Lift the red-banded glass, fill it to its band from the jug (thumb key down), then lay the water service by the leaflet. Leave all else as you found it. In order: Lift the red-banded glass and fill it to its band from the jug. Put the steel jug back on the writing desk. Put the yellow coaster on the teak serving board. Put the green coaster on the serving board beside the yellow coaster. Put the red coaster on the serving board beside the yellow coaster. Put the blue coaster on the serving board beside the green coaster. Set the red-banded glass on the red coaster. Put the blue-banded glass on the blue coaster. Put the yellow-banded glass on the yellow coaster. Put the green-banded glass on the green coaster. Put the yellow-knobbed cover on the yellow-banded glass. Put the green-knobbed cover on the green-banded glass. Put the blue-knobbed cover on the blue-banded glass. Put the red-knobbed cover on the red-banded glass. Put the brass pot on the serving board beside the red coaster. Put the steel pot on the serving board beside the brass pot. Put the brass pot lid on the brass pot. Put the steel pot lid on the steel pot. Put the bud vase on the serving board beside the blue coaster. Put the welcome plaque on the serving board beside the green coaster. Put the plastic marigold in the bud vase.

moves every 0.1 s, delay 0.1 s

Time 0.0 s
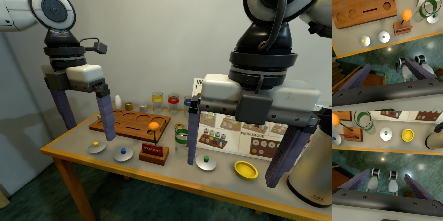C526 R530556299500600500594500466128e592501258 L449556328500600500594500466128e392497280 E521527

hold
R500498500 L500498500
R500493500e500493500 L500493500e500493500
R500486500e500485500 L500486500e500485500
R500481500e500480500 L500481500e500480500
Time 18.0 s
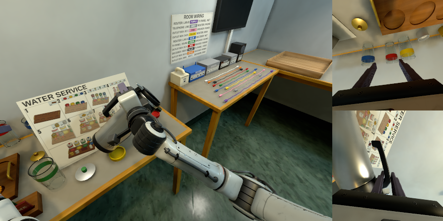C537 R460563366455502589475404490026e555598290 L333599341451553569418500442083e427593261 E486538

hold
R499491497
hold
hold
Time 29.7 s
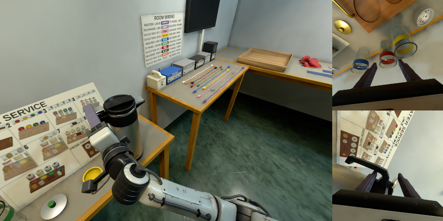C537 R441573340439500579479404484076e549606279 L300606310474578557409500459080e387571250 E486538

L497508506
L499502502500500500500
hold
R500500499500500499460 L500500500500500500460
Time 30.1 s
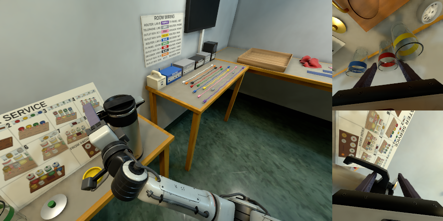C537 R441573341439500579479404484076e549606279 L299609312474578557409500459080e386570250 E486538

R500500500500500499460 L500500500500500500460
R500500500500500500460 L500500500500500500460
L500500500500500500460
L500500500500500500490
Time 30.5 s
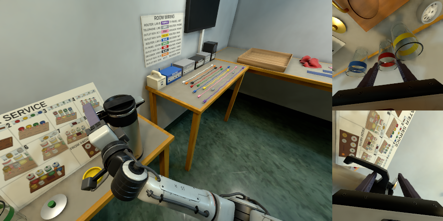C537 R441574341439500579479404484069e549605279 L299609312474578557409500459067e386570250 E486538

R501500500500500500460 L500500500500500500490
R500500500499500501490 L500500500500500500490
R500500500499500501490
R500500500499500501490
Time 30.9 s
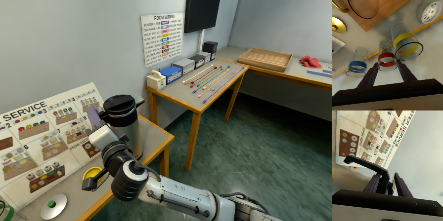C537 R441573341439500579478404483049e549605279 L299609312474578557409500459067e386570250 E486538

hold
hold
hold
hold
R507496505497500504500 L502485500500501500500
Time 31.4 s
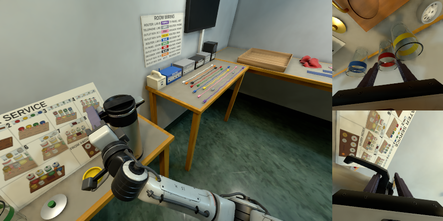C537 R441573341439500579478404483050e549605279 L299609312474578557409500459067e386570250 E486538

R515492510495500507500 L506470499500503500500
R520490513494500510500 L517462495500509500500
R521490514494500510500 L528463492500515500500
R521491515493500510500 L534467491501518500500
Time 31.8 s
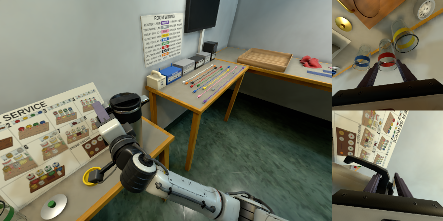C537 R447570345439500579488401490050e555605280 L304597310480578559405500468067e386568251 E486538

R521492515493501510500 L536470490501519500500
R521494515494501509500 L536471489500520500500
R520495515494500509500 L535472489500519500500
R518495513494501508500 L530476491500516500500e494497494
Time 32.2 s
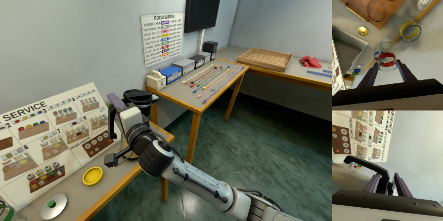C537 R456567352439499579501400500050e561605281 L319584306497578563400499496067e386567252 E486538

R514496510495501507500 L524479493500513500500e486503477
R512496509496500506500 L521482492500512499500e478503462
R514491510496500506500 L526479490501515499500e476499455
R517484512495500508500 L533474489501518499500e477491454
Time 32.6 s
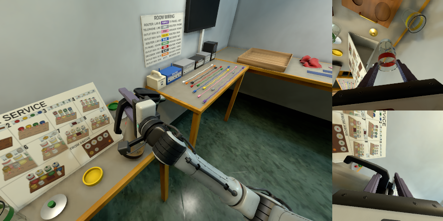C537 R463566357439500579510401508050e565605282 L331575303510578561401500516067e379568238 E486538

R512474505496498507500 L537471487501519499500e479483460
R504464494500495504500 L537470485501519499500e483478467
R496464484502491502500 L536471485501519499500e486476473
R490470477502487502500 L536472487501519499500e489475478
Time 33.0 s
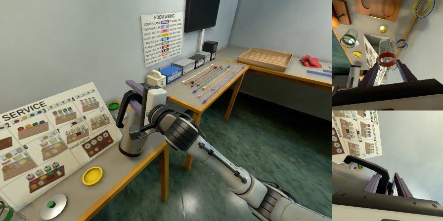C537 R466556357433502574516403517050e569599289 L348562297529578555411500546067e371559223 E486538

R487471473502485502500 L536475489501520500500e492476484
R486471471502485501500 L535479492501519500500e494477490
R487472471502485501500 L534485495501519499500e496481495
R487472472502485502500 L533491499501519499500e498485499
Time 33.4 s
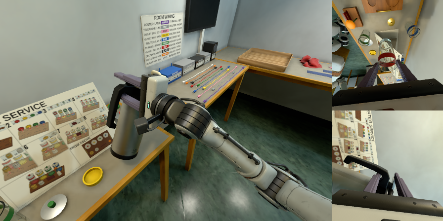C537 R460546344417501556512403521050e575590297 L364553294543578544429500570067e369549218 E486538

R488473473502485501500 L533497503501519499500e500491506
R488472472501485501500 L533502506500519499500e502495511
R489473471501485501500 L533507508500519500500e502495513
R488476471502485502500 L532510510501519500500e503498516
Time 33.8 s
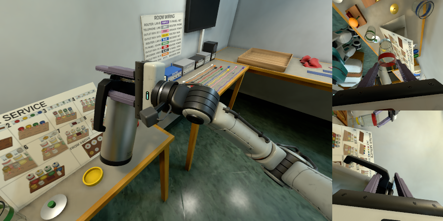C537 R454537332406502535507403524050e579580304 L378555297555578530452500588067e369546222 E486538

R488480472502485501500 L532512512501518499500e504499520
R489484472501485501500 L531512512500518499500e506500522
R490487471500485501500 L531512511500518500500e506497523
R490490472500485501500 L531512511500518501500e507495522
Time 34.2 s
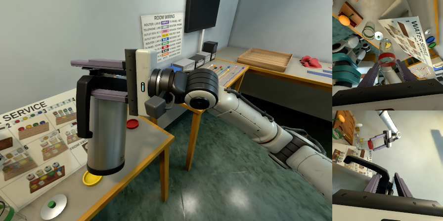C537 R449531319401501512502403525050e580571309 L392560303561578513479501598067e371545232 E486538

R491493472501485501500 L531512512501518500500e509497525
R491496472501485501500 L530512512501519500500e511496526
R491500472500485500500 L530512511500519500500e512492526
R491502472500485501500 L530512511500518500500e514493527
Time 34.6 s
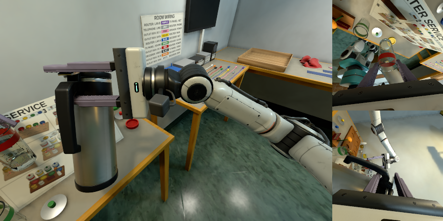C537 R445531308400501491497403525050e578567311 L404566308563578497505500600067e376543244 E486538

R491504472500485501500 L530512512500518500500e517493528
R491504472500485501500 L529512512500518500500e519490529
R491504472500485501500 L525510510501515500500e516490524
R492504471499485501500 L519507507501512500500e515493519
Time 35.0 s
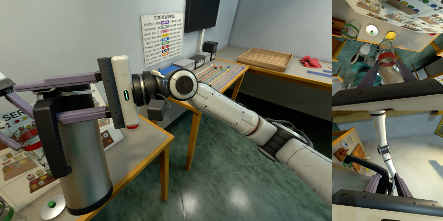C537 R441535294407501464491403523050e568573310 L418572314559578478534500594067e383539256 E486538

R492504471499486501500 L511504504500507500500e510496510
R492504472499486501500 L504501501500502500500
R494503476500488501500
R496501482500491500500 L500499499
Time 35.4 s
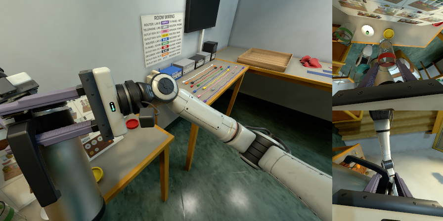C537 R437539284415500447487403521049e558577308 L421574315557578475540500591067e386538259 E486538

R499499490500495500500
hold
R501497499
hold
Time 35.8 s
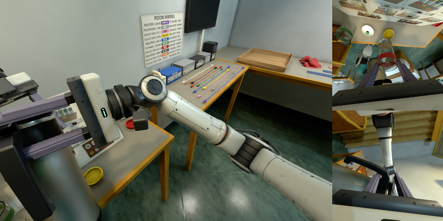C537 R437540280419500442485403520049e555578307 L421574315557578475540500592067e386538259 E486538

hold
hold
hold
L501498499
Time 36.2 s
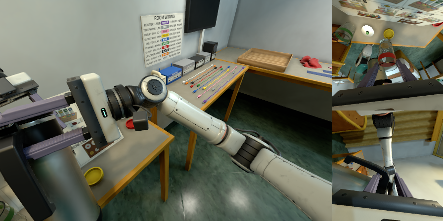C537 R437540280419500442485403520049e555578307 L421574315557578475540500592067e386538259 E486538

hold
L501498499
hold
hold
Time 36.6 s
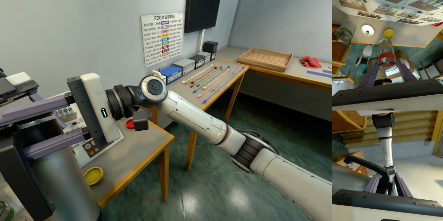C537 R437540280419500442485403520049e556578307 L421573315557578475540500592067e386538259 E486538

R499493501496499499500
R497489504493500497500
R495486505491500495500
R495486507491500495500
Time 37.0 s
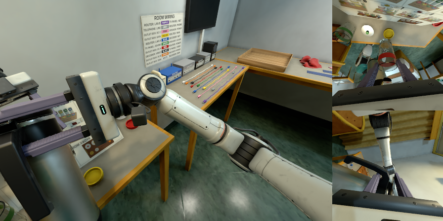C537 R436538281419499441481406527049e554575308 L421573315557578475540500592067e386538259 E486538

R494486508489500494500
R493487510488501493500
R492487510487501492500
R492488511487501492500
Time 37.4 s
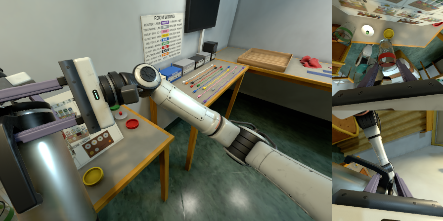C537 R432533286419499441472413541049e550571310 L421573315557578475540500592067e386538259 E486538

R492487512487500492500e493484506
R492487512487500492500
R492487511487501492500
R493488511488501493500
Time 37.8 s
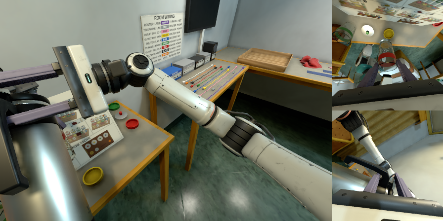C537 R428529291419499441461426555049e546565312 L421573315557578475540500592067e386538259 E486538

R494490510489501493500
R495491508489500493500
R497493504
R499495501
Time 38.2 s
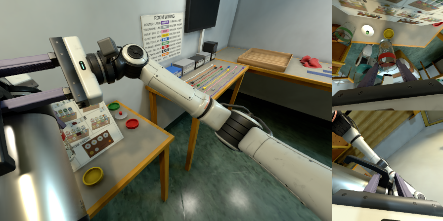C537 R425527295419499441456434561050e543561313 L421573315557578475540500592067e386538259 E486538

hold
hold
hold
R501496500
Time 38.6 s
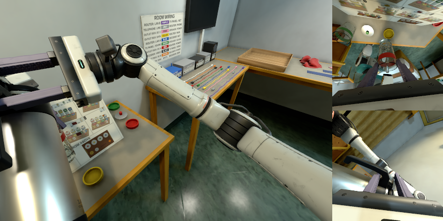C537 R425527295419499442457434561050e543561312 L421573315557578475540500592067e386538259 E486538

hold
hold
hold
hold
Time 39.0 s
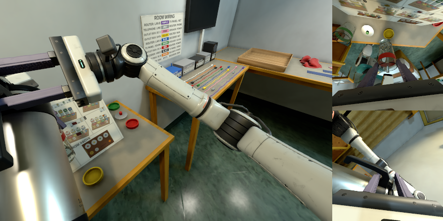C537 R425527295419499442457434561050e543561312 L421573315557578475540500592067e386538259 E486538

hold
hold
hold
hold
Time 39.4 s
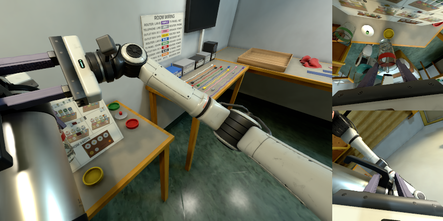C537 R425526295419499442457434561050e543561312 L421573315557578475540500592067e386538259 E486538

hold
hold
hold
hold
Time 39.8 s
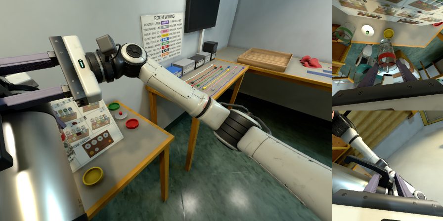C537 R425526295419499442457434561050e543561312 L421573315557578475540500592067e386538259 E486538

R499495502493500496500
R498494504492500495500
R498494502
R500495500495501498500
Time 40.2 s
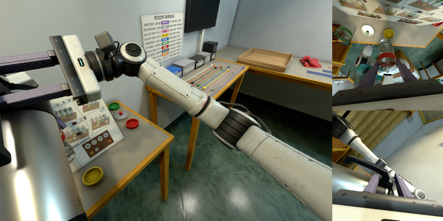C537 R425526296419500442455437563050e542560313 L421573315557578475540500592067e386538259 E486538

hold
hold
hold
hold
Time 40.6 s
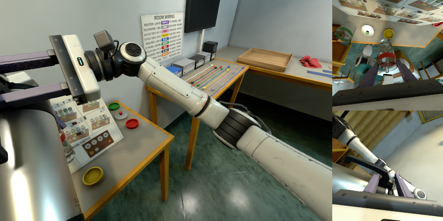C537 R425526296418499442455437564050e543560313 L421573315557578475540500592067e386538259 E486538

hold
hold
hold
hold
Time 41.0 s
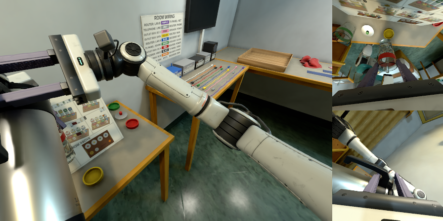C537 R424526296418499442456437564050e543560313 L421573315557578475540500592067e386538259 E486538

hold
hold
hold
hold
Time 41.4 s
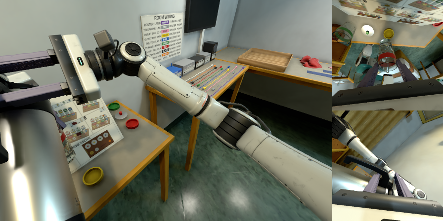C537 R424526296418499442456437564050e543560313 L421573315557578475540500592067e386538259 E486538

hold
hold
hold
hold
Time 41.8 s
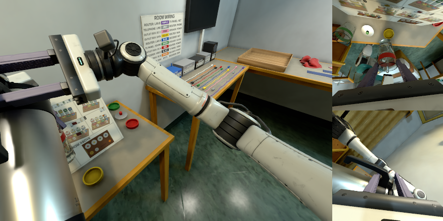C537 R424526296418499442456437564050e543560313 L421573315557578475540500592067e386538259 E486538

hold
hold
hold
hold
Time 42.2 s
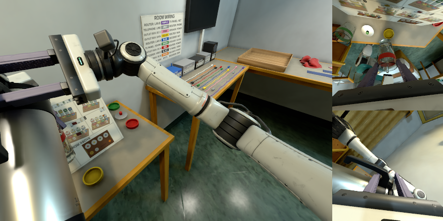C537 R424526296418499442456437564050e543560313 L421573315557578475540500592067e386538259 E486538

hold
hold
hold
hold
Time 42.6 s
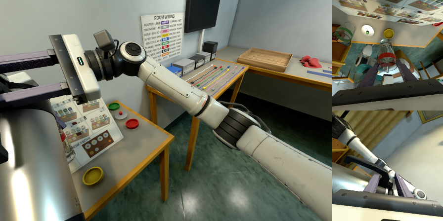C537 R424526296418499442456437564050e543560313 L421573315557578475540500592067e386538259 E486538

hold
hold
hold
hold
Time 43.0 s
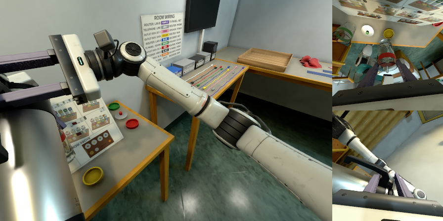C537 R424526296418499442456437564050e543560313 L421573315557578475540500592067e386538259 E486538

hold
hold
R504499494500500501500
R508502489504500504500
